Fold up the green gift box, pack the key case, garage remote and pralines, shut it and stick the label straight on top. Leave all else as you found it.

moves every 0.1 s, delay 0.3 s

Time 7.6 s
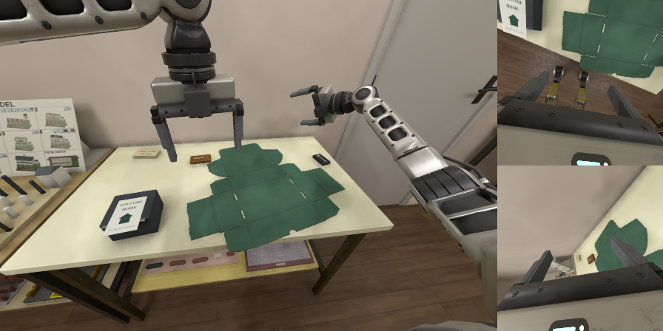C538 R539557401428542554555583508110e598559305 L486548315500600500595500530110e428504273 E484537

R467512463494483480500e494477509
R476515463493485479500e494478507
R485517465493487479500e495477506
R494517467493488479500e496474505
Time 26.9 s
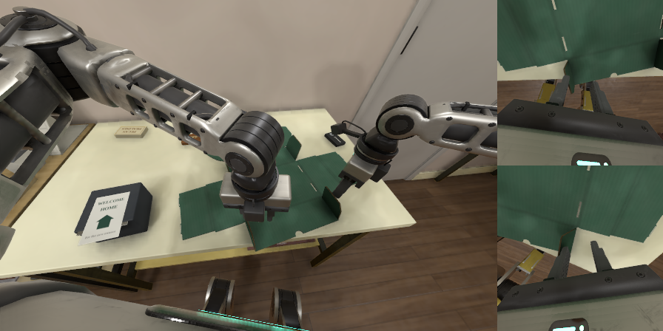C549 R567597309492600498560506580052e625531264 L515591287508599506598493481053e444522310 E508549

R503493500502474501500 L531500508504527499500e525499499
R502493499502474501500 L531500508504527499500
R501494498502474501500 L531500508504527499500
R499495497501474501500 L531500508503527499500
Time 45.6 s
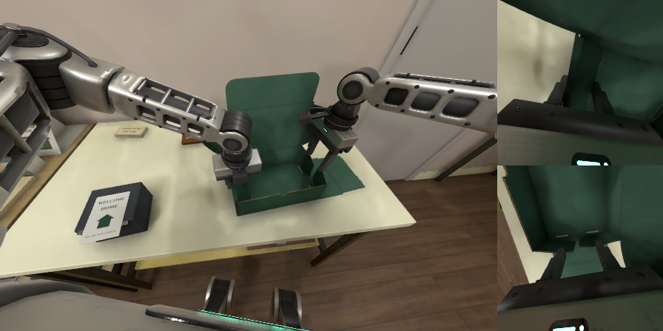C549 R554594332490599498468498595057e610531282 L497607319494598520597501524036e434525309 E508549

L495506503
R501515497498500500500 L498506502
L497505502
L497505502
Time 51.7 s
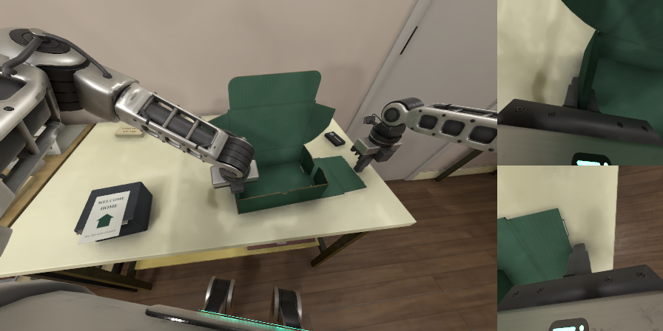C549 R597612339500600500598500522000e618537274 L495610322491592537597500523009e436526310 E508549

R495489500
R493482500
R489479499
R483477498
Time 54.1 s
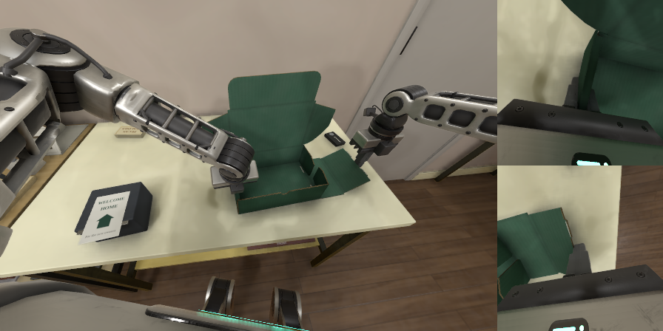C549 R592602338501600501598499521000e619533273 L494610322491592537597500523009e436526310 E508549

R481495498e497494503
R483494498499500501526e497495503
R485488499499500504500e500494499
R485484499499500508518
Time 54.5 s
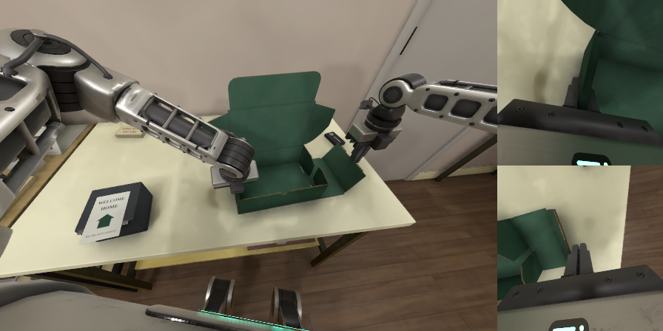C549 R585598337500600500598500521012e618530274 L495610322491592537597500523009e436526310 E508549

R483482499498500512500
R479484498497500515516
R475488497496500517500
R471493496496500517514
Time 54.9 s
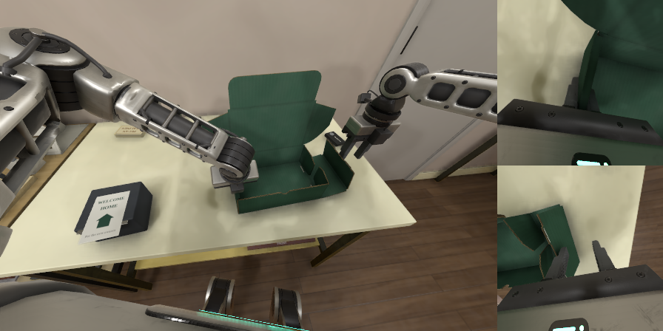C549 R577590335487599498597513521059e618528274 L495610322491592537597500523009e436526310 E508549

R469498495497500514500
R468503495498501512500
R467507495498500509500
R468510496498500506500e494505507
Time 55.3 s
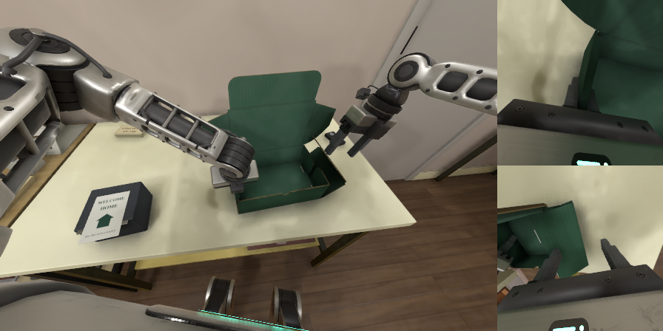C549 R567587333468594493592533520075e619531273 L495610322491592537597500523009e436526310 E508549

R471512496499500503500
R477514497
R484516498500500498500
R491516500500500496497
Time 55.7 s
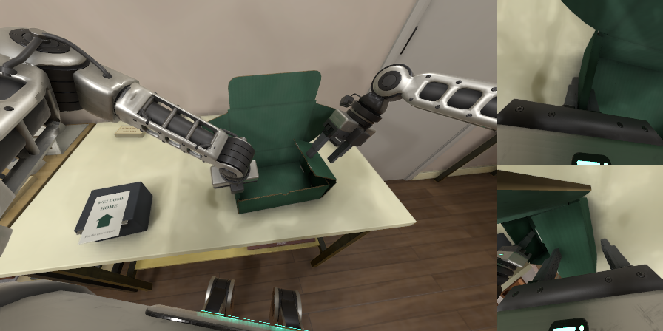C549 R553590330459591491589542519075e617534276 L495610322491592537597500523009e436526310 E508549

R495515501501500493500
R498514501502500489494
R501512501502500487500
R503512502502500486491
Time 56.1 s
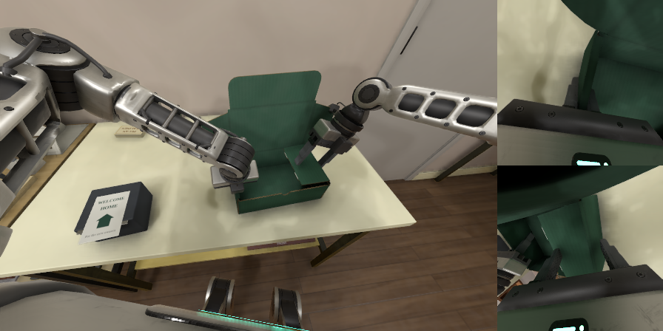C549 R548596329466594493592535519067e614535278 L495610322491592537597500523009e436526310 E508549

R503512502503500485500
R503512502504500485492
R503515505510500487500e491493507
R501518508516501491493e499496502 Le509508502
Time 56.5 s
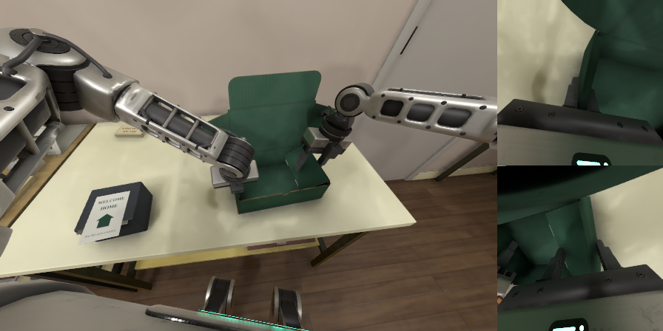C549 R549600329483599497596517520058e609533282 L495610322491592537597500523009e436526310 E508549

R500517510518501497494e504502497
R500514510517500502490
R502511510516500504486
R501507508514500504490
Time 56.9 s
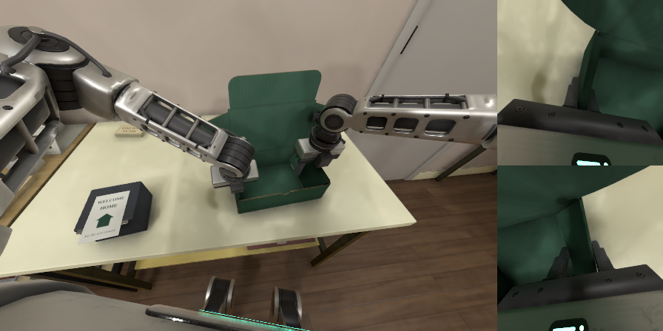C549 R549607332496598521598499521044e608531283 L495610322491592537597500523009e436525310 E508549

R502507506509500502490
R504506505503500501490
R504505504500500500490
R504505504500500500490
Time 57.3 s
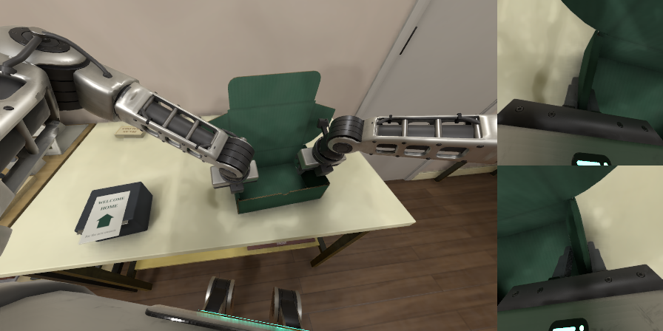C549 R551608334492593536598500521023e613533279 L494610322491592537597500523009e436526310 E508549

R502504503500501500492
R501503503500501500493
R499503503500501500495
R499503502500501500495
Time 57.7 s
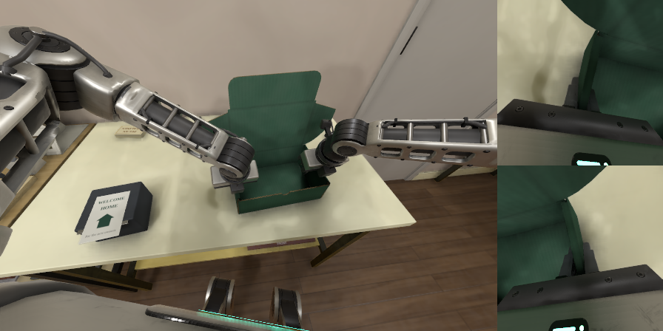C549 R553608335492593537598500521011e614534278 L495610322491592537597500523009e436525310 E508549

hold
hold
R501507503501501495508
R504512504502501489500
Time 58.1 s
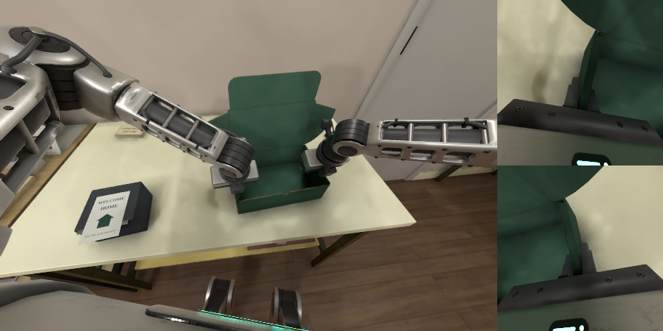C549 R553608335492593537598500522008e614534278 L495610322491592537597500523009e436525310 E508549

R506518504503501485500
R506522504503501485508
R506523505505502486508
R505523505506502489508e484507513
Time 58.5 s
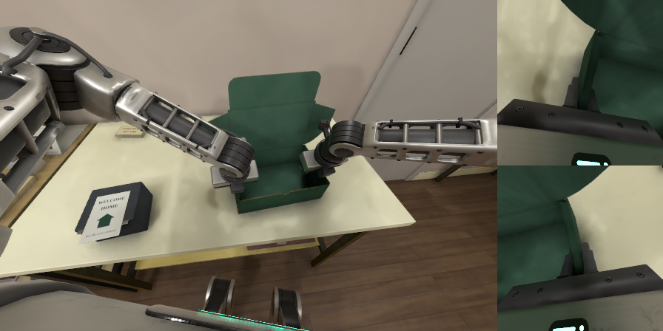C549 R553609335498592539597492522013e613534280 L495610322491592537597500523009e436526310 E508549

R505524504503502491508e486508511
R504524501499503492508
R504524501498503493500
R504523501498502495508
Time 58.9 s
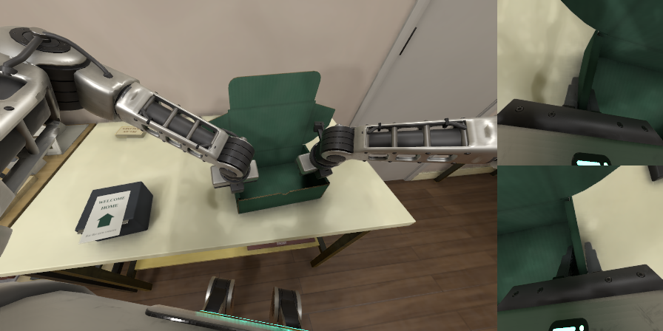C549 R554610336506590543596483522021e610533282 L495610322491592537597500523009e437526311 E508549

hold
hold
R501512501499502501490 L498511501502500502500
R499503502499502507510 L498505501501500501521
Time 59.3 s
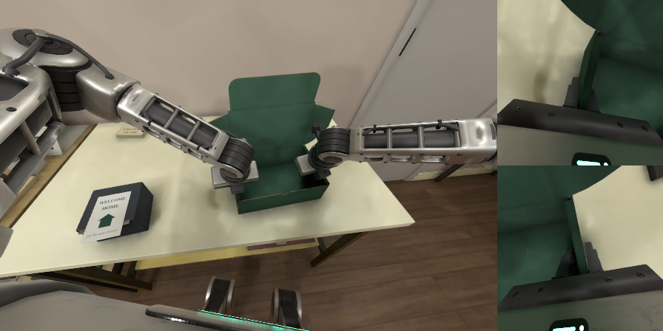C549 R554610336508590542596481522022e609534283 L495610322491592537597500523009e437526311 E508549

R498499502499500511511 L498500501
R497495503501500511500 L498496502503500502500
R499491500501500507500 L499492500
R500486496501499502500 L501486496
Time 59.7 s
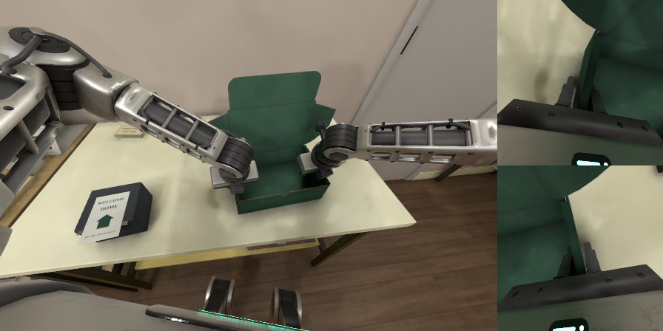C549 R553609335496592539598496521030e613534279 L494609321490592537597501523030e436525309 E508549

R502478492499495499500 L503476491499506500500
R503471489496490498500e507480491 L502468488497512501500e490477494
R506464487494485497500e509476488 L496460485497517502500e483470489
R511460486493483497500e510478485 L487458484496520503500e471469483
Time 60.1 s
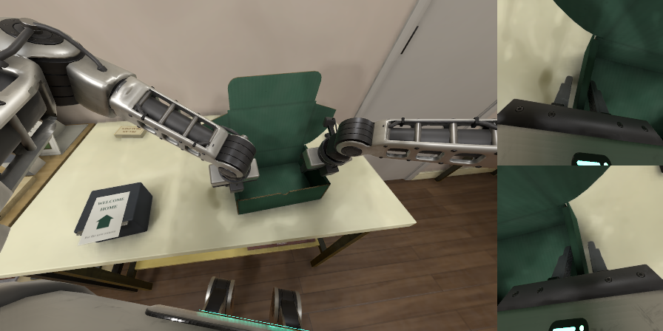C549 R553603333491592538597500524030e616532275 L495603319490592539598502520030e436522309 E508549

R522461490492482497500 L471468489495521503500
R532467495492482496500 L456482494495520503540
R540476501492482496500 L448492497495520503540
R545482504492482497500 L446497499495521503527
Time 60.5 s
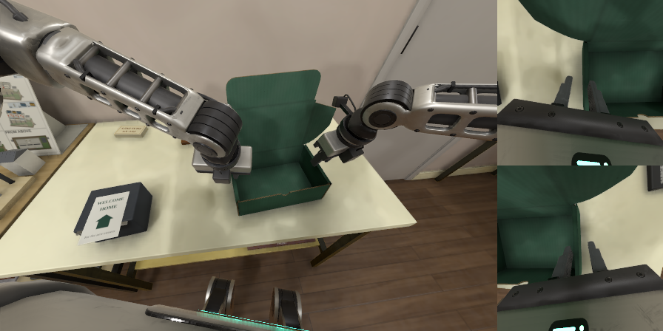C549 R559586328487596527589499546030e621522269 L488586313498593535599506491030e422510301 E508549

R547485506492482497500 L448499503495521503500
R546485506492482496500e501495497 L450500510496521503500
R544486506493483496500e498495502 L461500526496521503500
R540487506494484497500e497495503 L474500541496521503500
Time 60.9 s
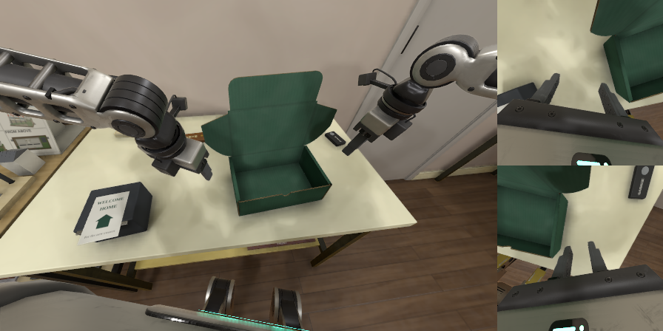C549 R577577329487598512573502568030e625521263 L466583313504596528592507461075e395515281 E508549

R532491505495487497500 L487501551495521503500
R523493504496491497500 L494501554496521504500e521490527
R512497502498495499500 L497501554496521503500e526490531
L498501554496521503500
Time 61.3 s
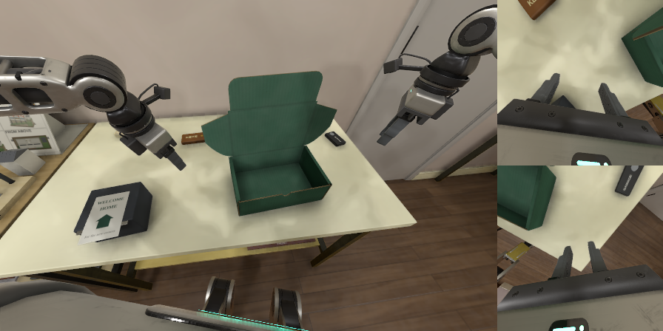C549 R595571332490600499555506583030e624519264 L453583331509598518573506432075e390519276 E508549

R501501500 L499501554496521503500
L499501554497521503500
L498502551497520503500
L498504547497518503500
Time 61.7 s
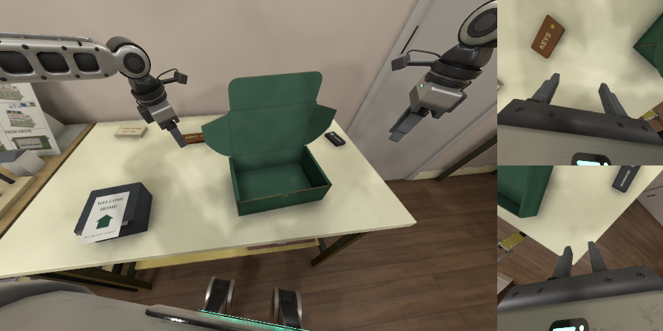C549 R597570332491600498553507585030e623518265 L452584351509599510552504415075e402517290 E508549

L499514540497515502500e543516526
L499528532498510501500e541520522
L499534521500506501500e528523514
L499531510e514519507
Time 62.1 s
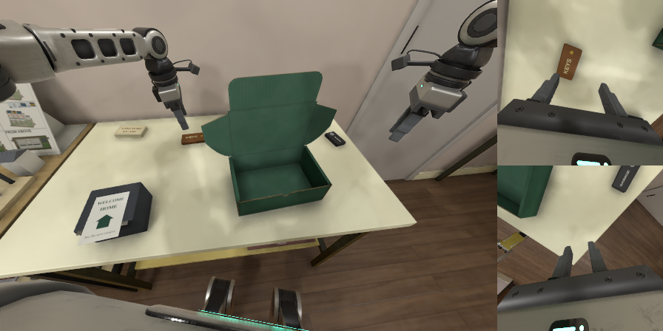C549 R597570332491600498553507585030e623518265 L451586371508600503528500404075e420522303 E508549

L499521503e506511504
Le501504501
L501502500
hold
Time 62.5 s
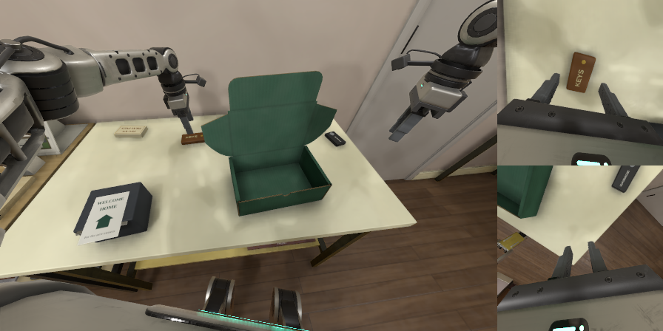C549 R597570332491600498553507585030e623518265 L450598377507600502523500403075e428529307 E508549

hold
hold
R500500499
L499500499
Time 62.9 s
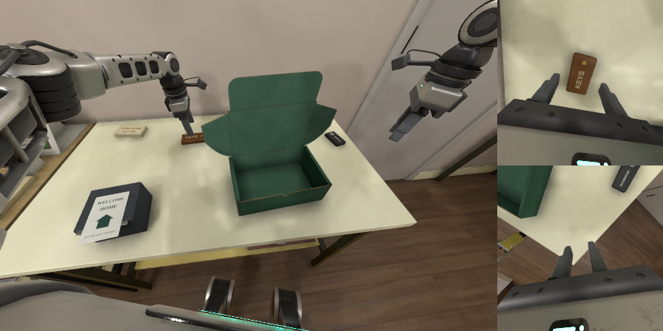C549 R597570332491600498553507585030e623518265 L450599377507600502523500403075e428530307 E508549

R500499499
L499500499
hold
L500500500
L500502500500500500497
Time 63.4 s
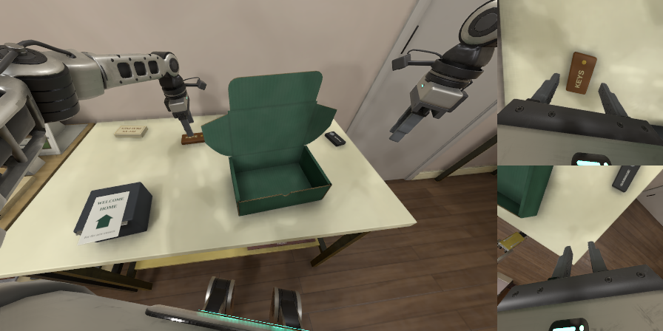C549 R597570332491600498553507585030e623518264 L450599376507600502523500403075e427529307 E508549

L500510500500501500500
L500518499500503500500
L500523499
L499523500500501500500
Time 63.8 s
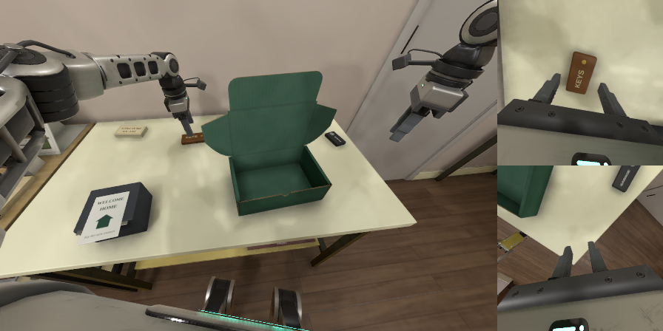C549 R597570332491600498553507585030e623518264 L450600376507600502522500403072e427530307 E508549

L499520500
L500515500
L500508500
hold
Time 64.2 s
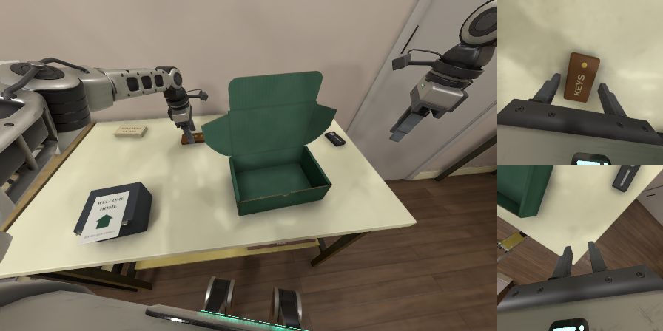C549 R597570332491600498553507585030e623518264 L449610376507600502520500402072e429536307 E508549

hold
L500499500500501500474
hold
L500500500
hold
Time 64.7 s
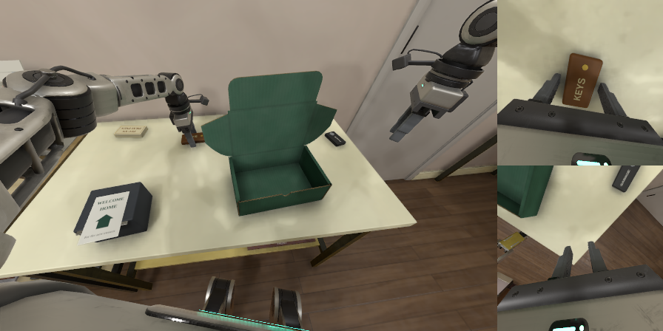C549 R597570332491600498553507585030e623518264 L449612376507600502520500402072e429537308 E508549

hold
L500500500500499500493
hold
L500500500500500500500
hold
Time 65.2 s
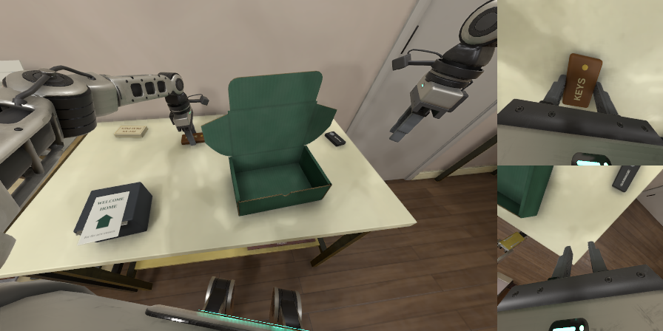C549 R597570332491600498553507585030e623518264 L449612376507600502520500402052e429537308 E508549

L500497500500500500504
L500486500
L501472500
L501458500
L501451497e491472496
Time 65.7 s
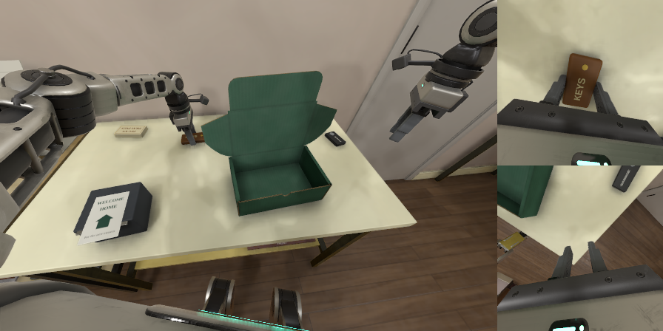C549 R597570332491600498553507585030e623518264 L449609376507600502520500402052e429536307 E508549

L500451486500498500500e481466491
L499458473500495500500
R500500500500500499500 L497475460499490500500
L497490451499486500500
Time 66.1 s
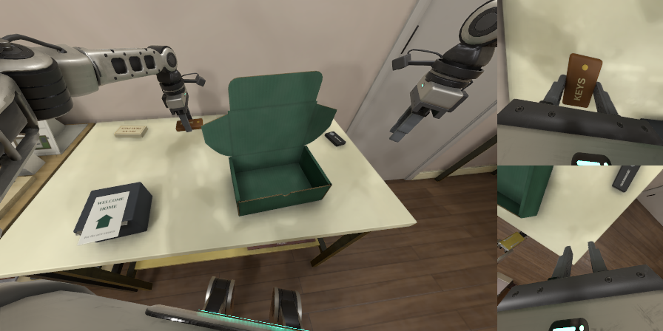C549 R597570332491600498553507585030e623518264 L450588372507600502522501402052e423524305 E508549

L498499446500484500500
L498501444500483500500e463493468
L499502443499483500500e469495470
L502501443499484499500e473499471
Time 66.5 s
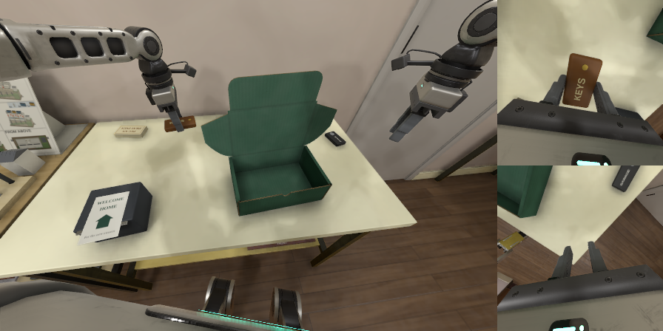C549 R597570332492600498553506585030e623518264 L449583354506600504538501408052e406517293 E508549

L505501443499484499500e477501473
L507501444499483500500e480505476
L510501445500483500500e486506481
L514501447500484500500e492501487
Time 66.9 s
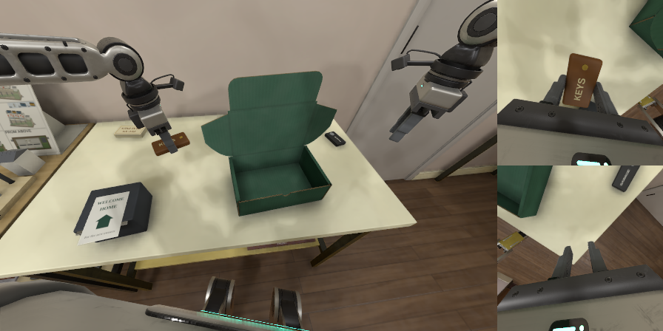C549 R597570332492600498553506585030e623518265 L450583330506600505560501420052e394516280 E508549

L526501457500484500500e506493505
L539501471499483500500
L548501490499483500500
L553501505500484500500
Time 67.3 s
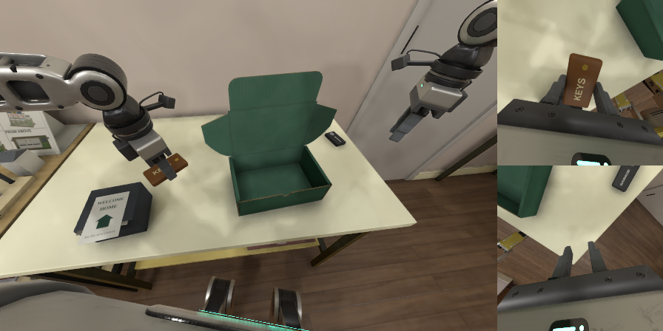C549 R597570332492600498553506585030e623518265 L460584307504600508579502439052e391516275 E508549

L555501513500484499500e556483541
L556501514500483499500e557487535
L555501515500483499500e558492529
L555502514500484499500
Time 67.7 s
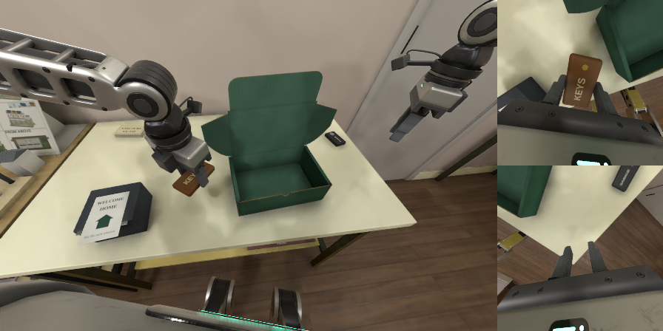C549 R597570332492600498553506585030e623518264 L482584309501600508592502460052e410508293 E508549

L555501515501484499500
L555501515501483500500
L555501515501483500500
L555501515501484499500e556505504
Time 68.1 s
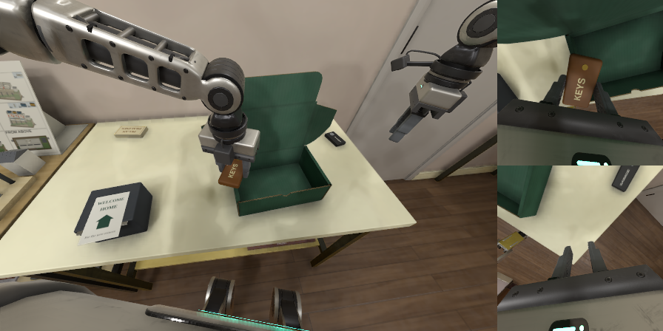C549 R597570332492600498553506585030e623518264 L506585316500600508599502484052e435506304 E508549

L554501515501484499500e555507500
L552500514501484500500e553511497
L545500512500486500500e546511494
L536500510500489499500e536509493
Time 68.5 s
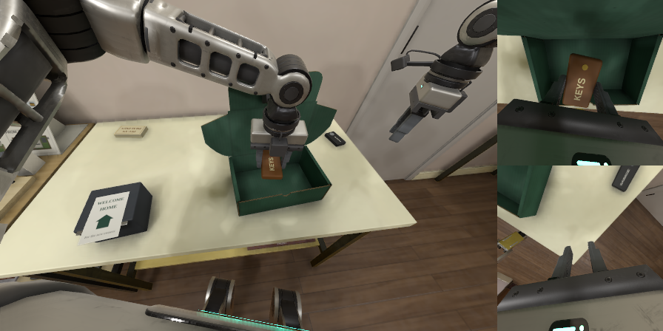C549 R597570332492600498553506585030e623518264 L526585321498600508600502505052e459509307 E508549

L520500507501494499500
hold
L500500501
hold
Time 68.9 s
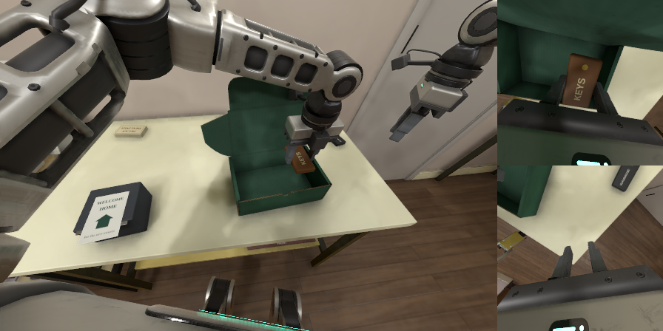C549 R597570332492600498553506585030e623518264 L541585325496600508598502521052e475513305 E508549

R500501502501501501500 L500502501
R498504515504506502500 L500513504500498500500
R496509531507513504536 L500527506500496500500
R494513545509518505500 L499539505
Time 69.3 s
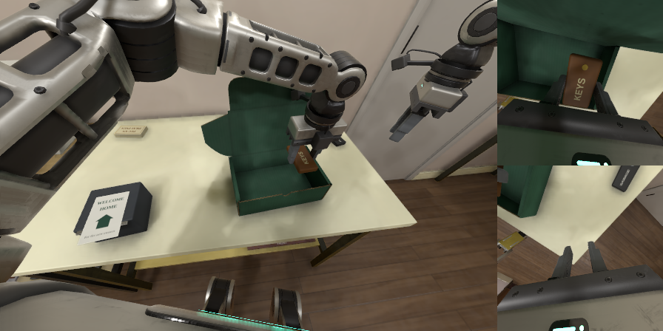C549 R597570332491600498553506584030e623518264 L541586326497600509598501521052e475513305 E508549

R493515552510521506500 L499545502
R493514554512522506500e482509523 L499542500e507522502
R494515554513522506500e481509522 L500534500e507518501
R495518553513523507500e480513523 L500522500e504511500
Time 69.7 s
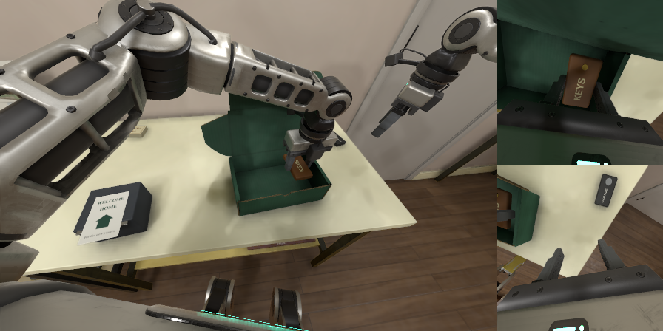C549 R594575350485598513572502570066e618522272 L541601327496600508597502525052e477522306 E508549

R495522550512522506500 L499514499500500500510
R497530539508515504500 L499508500500500500505
R498537526504507502500 L500503500
R499535513502503501500 L500494500
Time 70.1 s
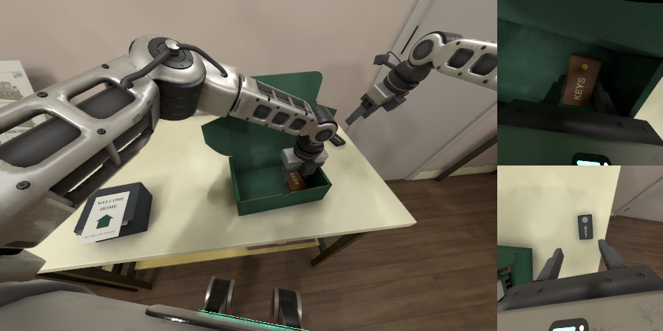C549 R591584374484592536592500540066e610528282 L541611327497600509597501525061e479528307 E508549

R499527505 L499482500
R500514501 L500468500
L499461500
L493457498e489471499
